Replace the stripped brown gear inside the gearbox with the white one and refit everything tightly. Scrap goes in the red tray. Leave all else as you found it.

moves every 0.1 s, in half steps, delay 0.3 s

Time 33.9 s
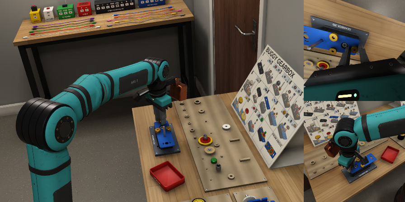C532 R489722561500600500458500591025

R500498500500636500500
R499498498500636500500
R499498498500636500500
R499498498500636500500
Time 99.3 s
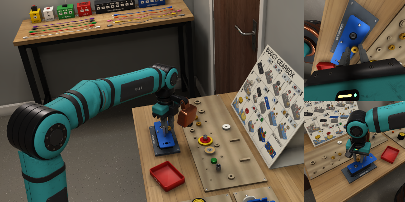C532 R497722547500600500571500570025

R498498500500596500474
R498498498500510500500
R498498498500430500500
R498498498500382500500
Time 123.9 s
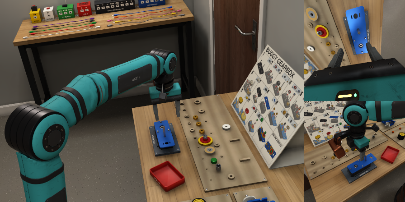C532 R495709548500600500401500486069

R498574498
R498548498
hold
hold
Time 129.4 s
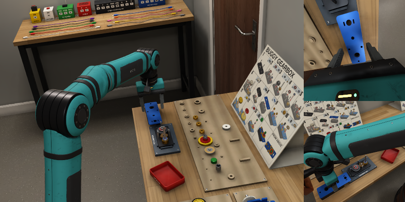C532 R481722587500600500401500486070

R528456375
R528462375
R527470383
R523480394
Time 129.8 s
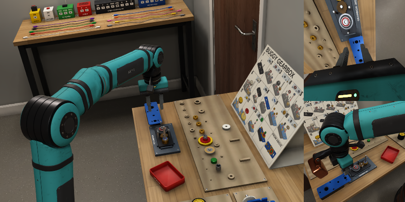C532 R487711565500600500401500486037

R518488416
R513494439
R507496465
hold
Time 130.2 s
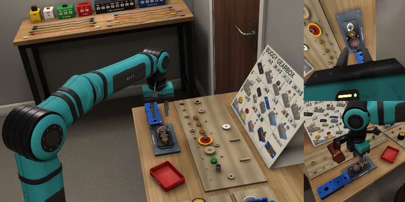C532 R491707547500600500401500486037

hold
hold
R498510498
R498526498
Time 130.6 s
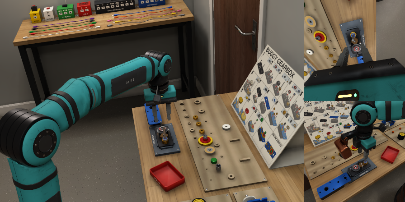C532 R492707543500600500401500486037

R498552498
R498574500
R498582500
R498578500
R498562498
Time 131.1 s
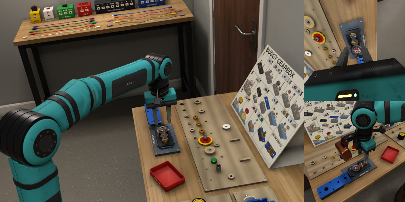C532 R492711542500600500401500486037

R498544498
R498524498
hold
hold
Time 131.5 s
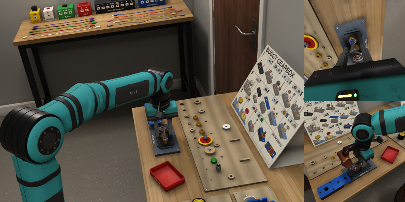C532 R492726543500600500401500486037

hold
R498498498500500498463
hold
R498488498
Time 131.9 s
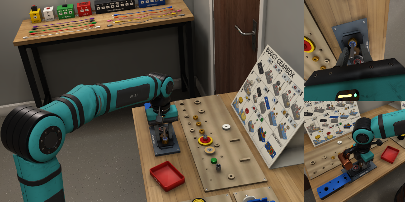C532 R492728543500600500401500486037

R498474500
R500448500
R498428500
R498418498
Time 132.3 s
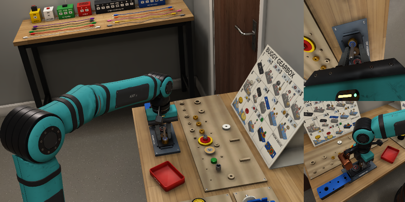C532 R492727542500600500401500486027

R498424498
R498438498
R500456500
R498474498
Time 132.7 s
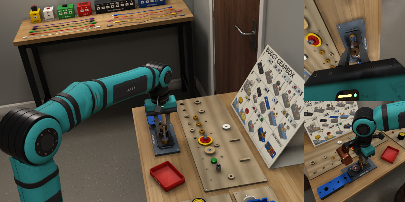C532 R492714542501600500401501486027

hold
R498494498
hold
hold
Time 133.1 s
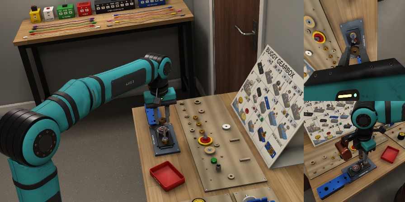C532 R492709542500600500401500486027

R499490492
R499484478
R499482449
R500490419
R499504397
R500522387
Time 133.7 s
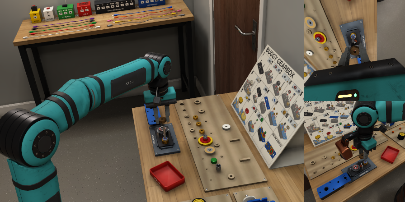C532 R492708540500600500401500486027

R500536387
R500546387
R500552389
R500554391
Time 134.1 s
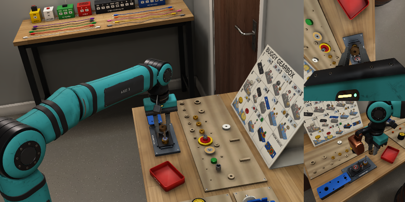C532 R492708526500600500401500486027

R500548401
R501542413
R500532433
R499522451
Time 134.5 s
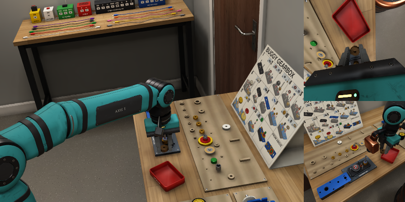C532 R493717507500600500401500486027

R498510471
hold
hold
R500498498
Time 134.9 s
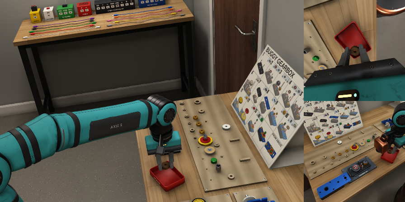C532 R493724494500600500401500486027

hold
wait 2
R498498500
R497498504
R499498506
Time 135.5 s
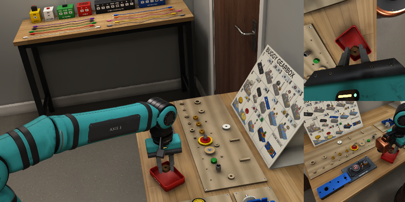C532 R493724493500600500401500486027

R499502506
R500508502
R498510500
R498512500
R498512500
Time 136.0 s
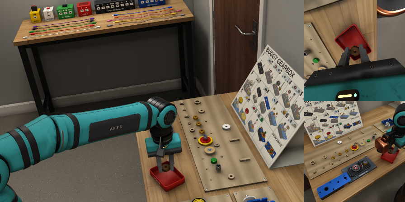C532 R493725494501600500401500486027

R498512500
R498512498
R500510498
R500512498
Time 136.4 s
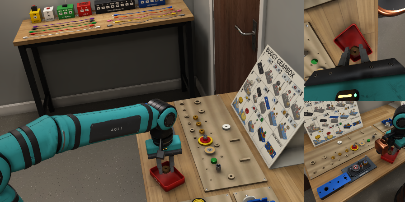C532 R493727494501600500401500486027

R500512500
R498512500
R498512498
R498512498
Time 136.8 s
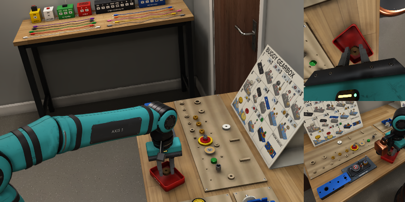C532 R493729494500600500401500486027

R498510498
R498510500
R498510500
R498512500
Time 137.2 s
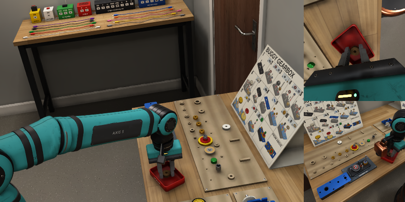C532 R493732494500600500401500486027

R498498498
hold
hold
hold
hold
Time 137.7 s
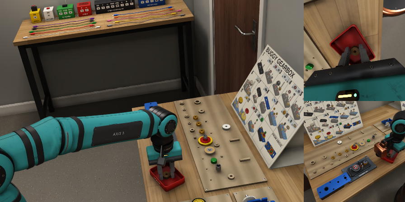C532 R493733494501600500401500486027

R500498500
R500498500500500500510
R500498500500500500506
hold
R498486498
R500472500
R509456509
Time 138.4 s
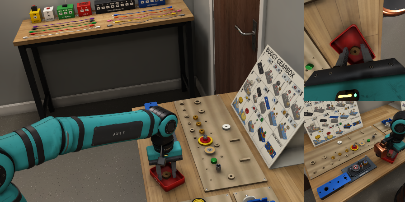C532 R493733494500600500401500486034

R525450524
R548458547
R571468571500500500505
R585480585
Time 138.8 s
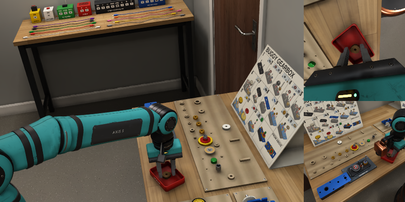C532 R493730494501600500401501486033

R592484592
R592486592
R592488592
R592490592
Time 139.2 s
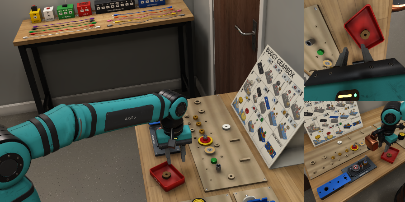C532 R506723507500600500401500486038

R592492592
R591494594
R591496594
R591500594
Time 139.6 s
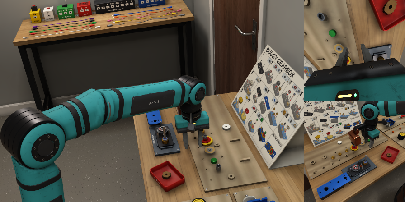C532 R520722521500600500401500486038

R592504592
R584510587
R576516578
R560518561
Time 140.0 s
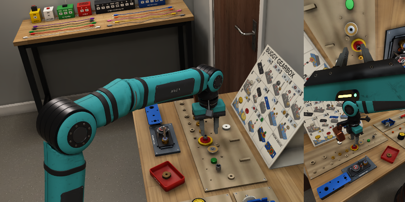C532 R538721539500600500401500486038

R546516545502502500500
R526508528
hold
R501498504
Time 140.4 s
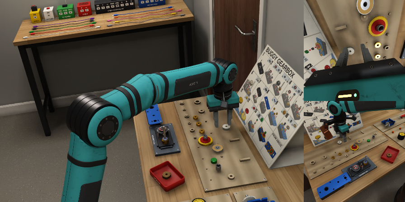C532 R550724551500600500401500486038

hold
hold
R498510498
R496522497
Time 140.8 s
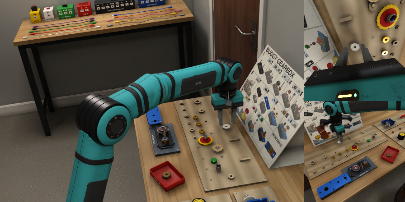C532 R554726555500600500401500487038

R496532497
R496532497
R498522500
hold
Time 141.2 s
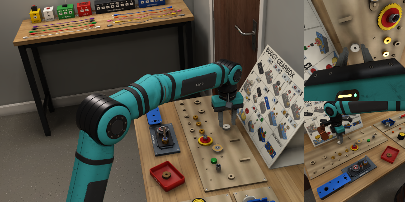C532 R554729555500600500401500487038

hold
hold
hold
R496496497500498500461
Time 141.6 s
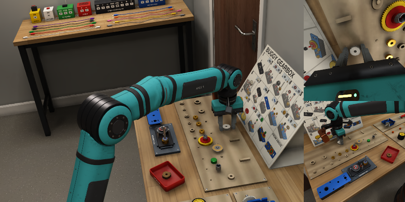C532 R554732555500600500401500487038

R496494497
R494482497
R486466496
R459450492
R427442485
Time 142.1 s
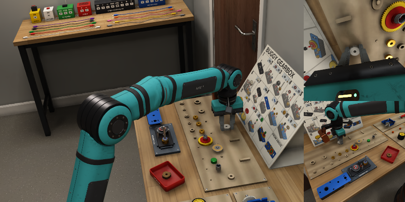C532 R554732555500600500401500486027

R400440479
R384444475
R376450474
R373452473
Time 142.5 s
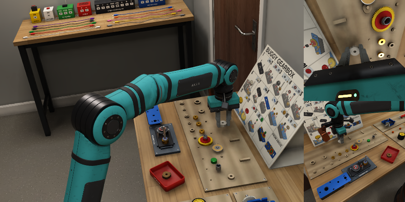C532 R548726554500600500401500486027

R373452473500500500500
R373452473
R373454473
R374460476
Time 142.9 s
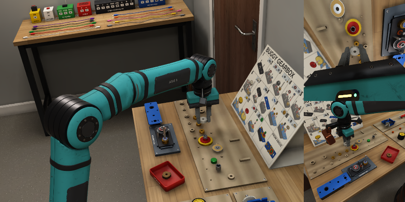C532 R525716549500600500401500486027

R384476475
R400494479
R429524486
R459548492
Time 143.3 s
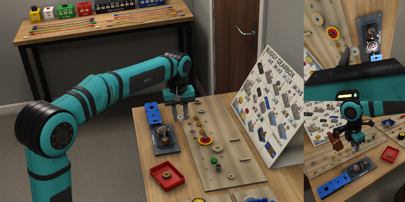C532 R504709545501600500401501486027

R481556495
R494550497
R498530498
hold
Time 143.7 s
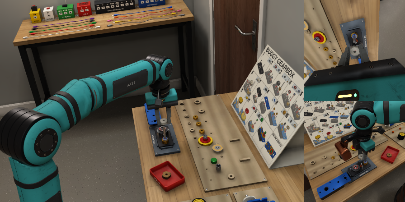C532 R493712543500600500401500486027

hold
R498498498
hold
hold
